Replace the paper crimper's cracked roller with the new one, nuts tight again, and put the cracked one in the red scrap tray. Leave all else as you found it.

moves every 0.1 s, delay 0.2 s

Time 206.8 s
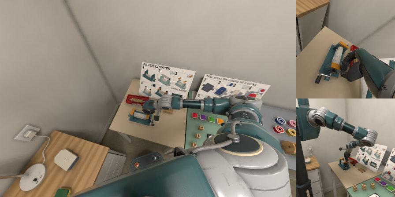C558 R500669327500600499413500548020t514528624i524563626m506563626r490542556l478542551e596593293 E483557

R499499498501554499500
R498499498501555499500
R498499498501555499500
R498499498501554499500
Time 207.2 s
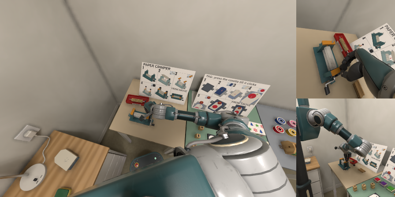C558 R501669328499600499465500594020t516528624i524563626m506563625r490543556l478542551e590610282 E483557

R498498498501547499500t502509498i499494499m499495498e450530488
R498498498501529499500t500502500i500499500m500499500
R499498498501512499500t500499500i500501500m500501500
R499499498t501499500i500501500m501501500
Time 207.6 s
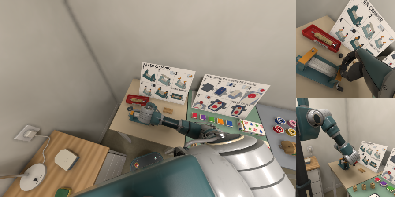C558 R501669328499600500536500593020t516528624i524563626m506563625r490543556l478542551e571626275 E483557

Rt501498500i500502500m500501500
Rt501497500i500502500m500502500
Rt500495500i500507499m500507499r500499502l500499501
Rt500497500i500505499m500507499r500497503l501498505
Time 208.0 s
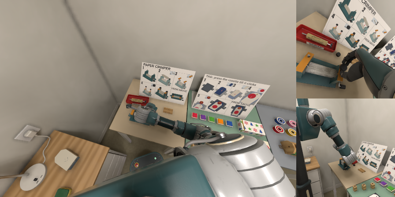C558 R501669327500600501546500589024t515526624i524565626m507565626r490543556l478542551e567628275 E483557

Rt499499500m500504500r500498506l500499504
Rr500499504l501498504
R500499499500485500500l501499504
R499499499500464500500r500500502l501500504
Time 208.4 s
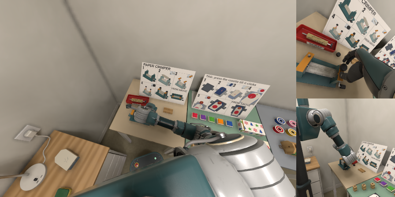C558 R501669327500600501546499589034t516522624i524571625m506572625r490540560l478540554e567628275 E483557

R501500499500450500500r500500502e553466515
R500500498500445500500r500500502
R500499498500445500500r500500502
R499499498500444500500r500500502
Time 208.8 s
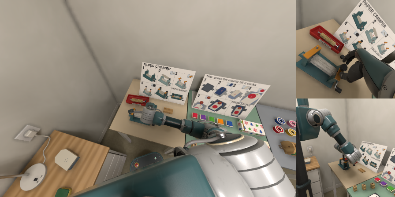C558 R501669328500600501508499600034t515522624i524571625m506572626r490540563l479539559e579621278 E483557

R499499499499446500500
R500499499499448501500e520452529
R500499499499452501500
R500499500500458501500
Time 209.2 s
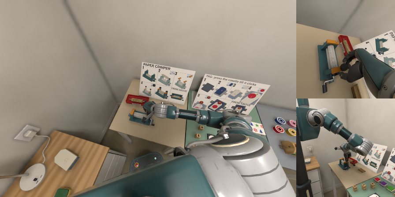C558 R500669327502600500437501577034t515522624i524571625m506572626r490540566l479539559e594604286 E483557

R499499500500463501500
R500498500500465501500
R500499500500465500500
R500499500499464500500
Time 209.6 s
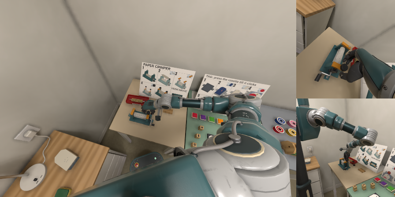C558 R500669327501600501404501528034t515522624i524571625m506572626r490540566l479539559e595590297 E483557

R499499499499461500500
R499499498499455500500
R498499498500448500500e468507521
R498499499500445500500
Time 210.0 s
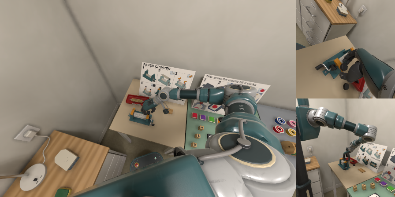C558 R501669327501600501402501478034t515522624i524571625m506572626r490540566l479539559e590586304 E483557

R498499499500444500500
R499500498499445499500e456503523
R500499499500445499500
R500499500500445499500
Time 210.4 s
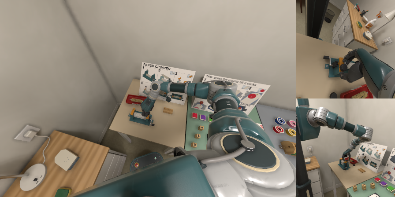C558 R500669327499600501442500418034t515522624i524571625m506572626r490540566l479539559e577589312 E483557

R500499499500444499500e457496516
R500500499501444498500e459489516
R500500499501445498500t500505500i500496500m500495499
R499500499501445499500m500494499e469490510
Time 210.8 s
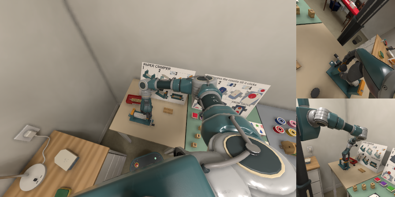C558 R500669327499600499514500401034t515522624i524571625m506572626r490540566l479539559e560588320 E483557

R500500499501453499500t500505500i500496500m500494500
R500499500501473499500t500499500i500496500m500495500
R500500499501493499500i500496500m500495500
R499500499500504500500i500496500m500495500
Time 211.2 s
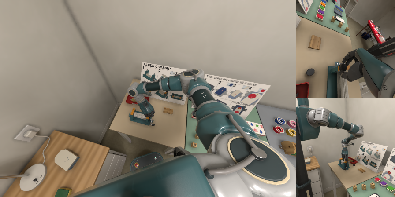C558 R501669327499600500577501436026t515526625i524567625m506566625r490540566l479539559e549584324 E483557

R499500499500514500500i500496500m500501500
R499500499500531500500t500503499i499500500m500499499
R499500499501546500500t500509498i499498499m500496498r500500499l500500499e519506495
R500500499500553500500t501511498i499496499m500493498r500500497l500500497
